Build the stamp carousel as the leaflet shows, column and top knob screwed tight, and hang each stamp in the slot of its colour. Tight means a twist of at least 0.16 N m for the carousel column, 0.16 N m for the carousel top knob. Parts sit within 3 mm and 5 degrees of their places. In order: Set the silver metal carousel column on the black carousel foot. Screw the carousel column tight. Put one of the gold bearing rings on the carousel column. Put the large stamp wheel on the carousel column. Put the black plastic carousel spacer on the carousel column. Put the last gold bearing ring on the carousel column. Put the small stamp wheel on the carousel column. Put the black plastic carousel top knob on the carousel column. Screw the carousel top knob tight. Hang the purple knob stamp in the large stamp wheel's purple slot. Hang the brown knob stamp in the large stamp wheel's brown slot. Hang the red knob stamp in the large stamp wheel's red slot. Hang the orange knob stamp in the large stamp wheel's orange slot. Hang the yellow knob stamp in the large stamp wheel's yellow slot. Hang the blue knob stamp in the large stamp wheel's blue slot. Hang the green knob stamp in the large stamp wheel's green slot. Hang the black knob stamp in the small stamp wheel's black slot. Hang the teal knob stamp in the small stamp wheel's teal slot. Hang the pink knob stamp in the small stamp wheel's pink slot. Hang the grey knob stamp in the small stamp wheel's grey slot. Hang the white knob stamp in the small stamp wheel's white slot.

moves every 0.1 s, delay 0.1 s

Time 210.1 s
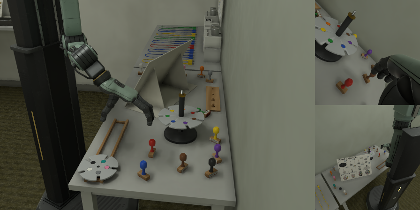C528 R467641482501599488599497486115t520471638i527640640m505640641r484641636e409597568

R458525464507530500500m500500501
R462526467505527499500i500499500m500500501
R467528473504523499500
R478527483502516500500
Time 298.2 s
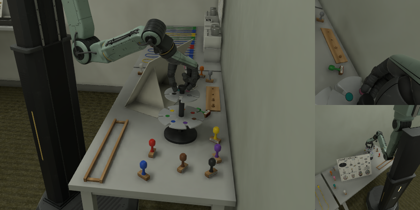C528 R520624522500600499591500542034t519529648i531583650m508583650r487548580e427596549

R501499499501455501500
R500499498501469501500
R500499499
R499499501501498501500
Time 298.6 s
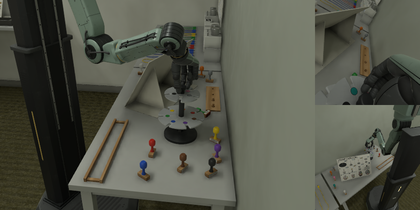C528 R521624521501600499551500586034t519529648i531583650m508583650r487548580e441592539

R499499501
hold
Ri500499500
R501501499t500503500i500496500m500496500
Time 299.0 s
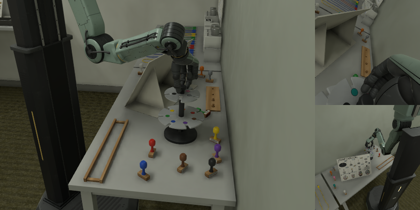C528 R521624522500600500549500587034t519529648i531583650m508583650r487548580e442591538

R501501500t500507500i500492500m500493500
Rt500510500i500495500m500496500
Rt500503500i499500500m500495500
Rt501503499i499497499m500498499r500500499
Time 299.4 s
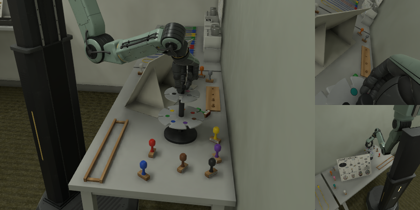C528 R521624522500600500550500587025t519534649i531578650m508578650r487548580e442591538

R500501500500501500500t502510497i499492498m500494498r500500497
R499501500499514500500t502514496i499491498m500493497r500500496
R499500500499531500500t501512497i499493498m500494498
R499500501500540500500t502515496i499491497m499493497r500500496
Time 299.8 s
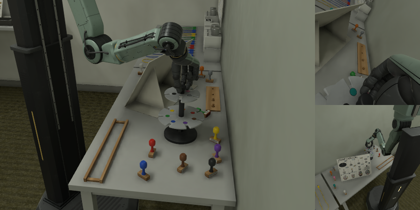C528 R521625521500600499562501578023t519534648i531577650m509577649r487548576e440592539

R499500501500542500500t502517495i499490497m499492497
R499500501499540500500t503519495i499489498m499491497r500500497
R499500501499539499500r500501497
R499500501499535499500i498490497r500501497
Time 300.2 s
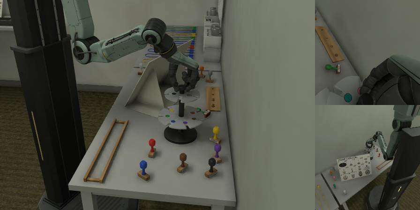C528 R521625522499600500596501528022t518535648i531576650m508577649r487548573e426596549

R499500501499531499500r500501497
R500501501500528500500
R500500501500527500500t504518495r500501498
R500500501499528500500
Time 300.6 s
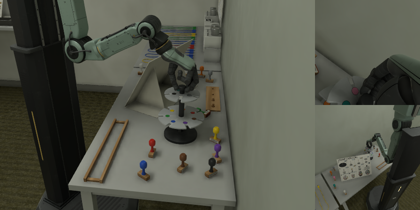C528 R521624522499600500598501482022t518535648i531577650m508577650r487550569e418597555

R500500501499528500500
R500500501499528500500r499501499
R500500501499528500500
R500500501500527500500t508518495m500490496
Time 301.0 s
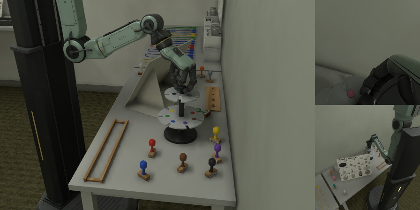C528 R521624522500600500582500443022t515535648i531576650m508577650r486551568e416597557

R500500501500527500500
R500500500499520500500
R500500500499509500500t511518495m499489496
R500500500500503501500
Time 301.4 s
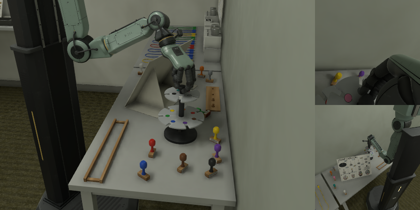C528 R521624522500600499560499420022t514535648i532575650m508578650r486551567e419597557

hold
hold
R500500500500505500500t512518495
R500500500500511500500
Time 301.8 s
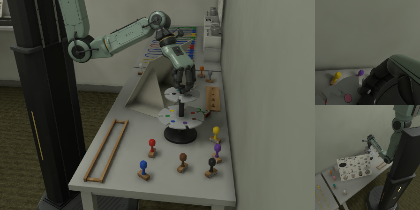C528 R521624522500600499558500419022t515536648i532575650m508578650r486551567e420597557

R500500500500515500500
R500500500500517500500
R500500500500513500500
hold
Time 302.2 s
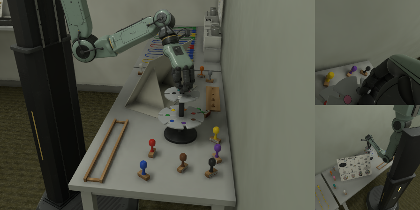C528 R521624522500600500540500408022t517535648i532575649m508578650r486551567e424597557

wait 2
Rt503508498i499496499m500494498
Rt499500500i500501500m500500501
Rt499499500m500501500
R499501500500501500500t499499500i500501500
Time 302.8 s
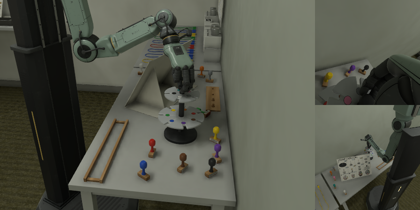C528 R521624522500600500538500408024t520534648i532576650m507579651r486551567e425597557

R499501500t499499500i500501500m500501499
Rt499499500i500501500m500501500
Rt499495500i500506500m500505500r500499501
Rt500491500i499511500m500508500r500498506
Rt500489500i499515500m500510500r501497508
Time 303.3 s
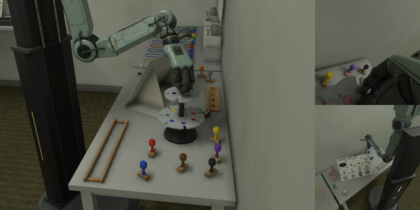C528 R521625522500600500537500407029t519532648i532579650m507582650r486551568e425597557

Rt500491500m501508500r501498508
Ri500505500r500500506
Rr500500504
hold
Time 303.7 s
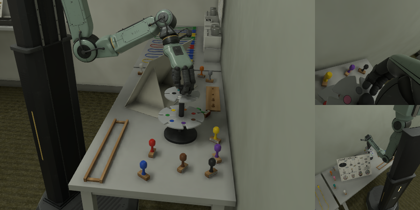C528 R521625522500600500537500407052t519521648i531593650m508592650r487548577e425597557

hold
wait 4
R500497500
R500494500
R501487498
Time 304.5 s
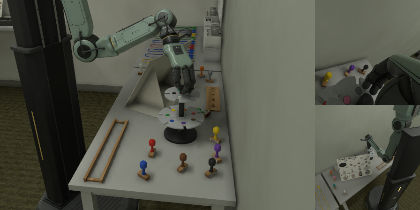C528 R521624522500600500537500407053t519520648i531593650m508593650r487548579e425597557

R503478494501500499500
R510479480502498496500
R520487462503496492500
R526496448504495490500
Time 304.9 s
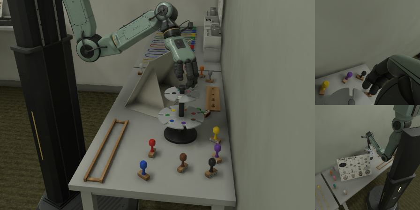C528 R523616518503600501538500408053t519520648i531593650m508593650r487548579e429596555

R529502443505495489500
R529505443505495489500
R528506443505495488500
R525505449504495489500
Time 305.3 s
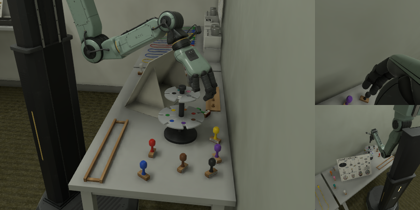C528 R538617492518598511547501412053t519520648i531593650m508593650r487548579e437594547

R521504458503496490500
R513502473502498493500
R505501489
hold
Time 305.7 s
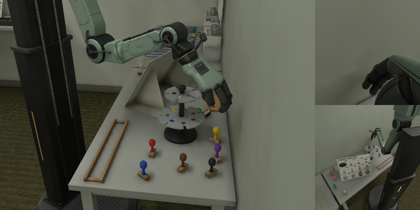C528 R546618477528594518552501414053t519520648i531593650m508593650r487548579e443591537

hold
hold
hold
R500502499
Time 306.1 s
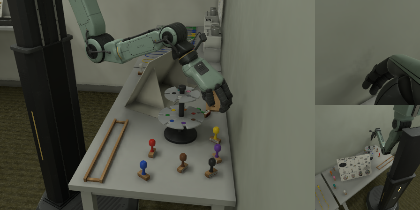C528 R546618477529594517551500414053t519520648i531593650m508593650r487548579e443591537

R500507500e500507500
R500514500e500515500
R500520500e500520500
R500524500e499521501
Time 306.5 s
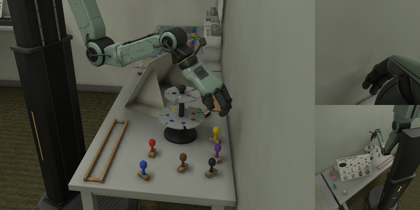C528 R546623477529594517551500414053t519520648i531593650m508593650r487548579e442594538

R500525500e499521501
R500522500e499521500
R500520500e500521500
R500521500e500521500
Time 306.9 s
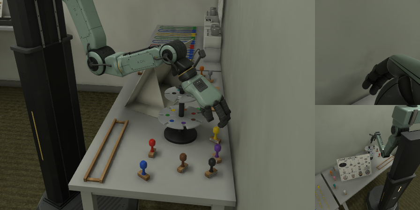C528 R546632477529594517551500414053t519520648i531593650m508593650r487548579e442603538

R500521500e500521500
R500521500e500521500
R500520500e500521500
R500519500e500521500
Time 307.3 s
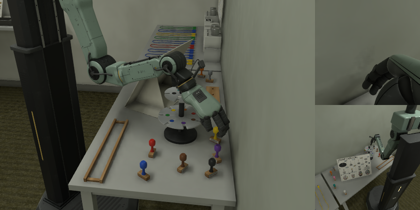C528 R546643477529594517551500414053t519520648i531593650m508593650r487548579e442613538

R500519500e500521500
R500519500e500521500
R500515500e501520499
R500509500e501513499
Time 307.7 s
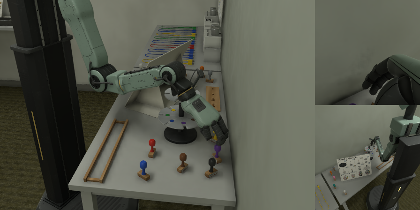C528 R546651477529594517551500414053t519520648i531593650m508593650r487548579e442622538

hold
hold
R505513502t500502500i500499500m500498499
R510526505t500505500i500495500m500494499
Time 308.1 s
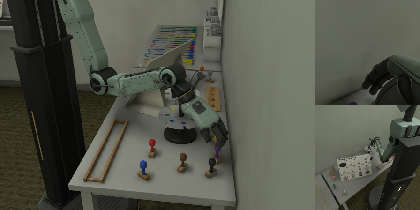C528 R547653477529594517551500414053t519520648i531593650m508593650r487548579e443625537

R510527505t500508500i500492500m500491500
R508520503500500499500t500510500i500490500m500490500
R505512501t500510500i500489500m500489500
R502506501t500509500i499489500m500489500
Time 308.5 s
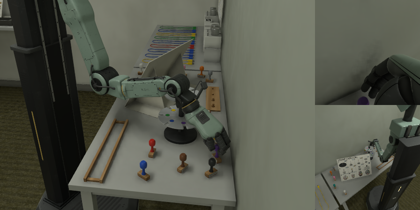C528 R551663479529594518551500414034t519529648i531584650m508582650r487548579e443625538

R501502500500500500500t500509500i499489500m500490500
Rt500508500i500495500m500495500
Rt500498500i500499500m500499500
Rt501502499i500499499m499498499
